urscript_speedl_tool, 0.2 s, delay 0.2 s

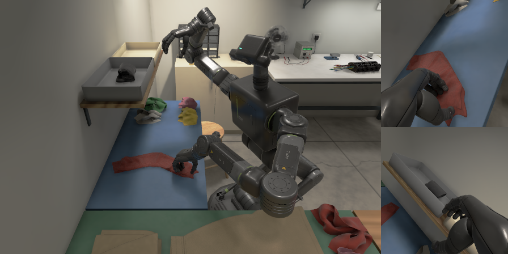R -79 317 1116, -36 92 -15, -85 -39 -36, 62, tips 15 8 124, 21 85 125, 4 85 125, -12 86 121, -27 88 110. L -16 722 765, -2 100 1, 84 2 -54, 35, tips 15 -22 124, 21 -71 125, 4 -71 125, -12 -72 122, -28 -74 109. Base. Camera 1538, 0 55 84, 100 0 0

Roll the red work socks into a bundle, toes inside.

speedl(in_tool([0.000, 0.001, 0.001, 0.00, 0.00, 0.00]), a=5) # right
rq_move(89) # right
set_thumb([0.000, 0.000, 0.000]) # right
set_index([0.000, 0.000, 0.000]) # right
set_middle([0.000, 0.000, 0.000]) # right
set_ring([0.000, 0.000, 0.000]) # right
set_little([0.000, 0.000, 0.000]) # right
speedl(in_tool([0.001, -0.017, -0.003, 0.00, 0.00, 0.00]), a=5) # left
rq_move(222) # left
set_thumb([0.001, -0.037, -0.010]) # left
set_index([0.000, 0.024, -0.005]) # left
set_middle([0.000, 0.018, -0.002]) # left
set_ring([0.000, 0.008, 0.000]) # left
set_little([-0.001, 0.010, 0.000]) # left
set_base([0.000, 0.000, 0.00])
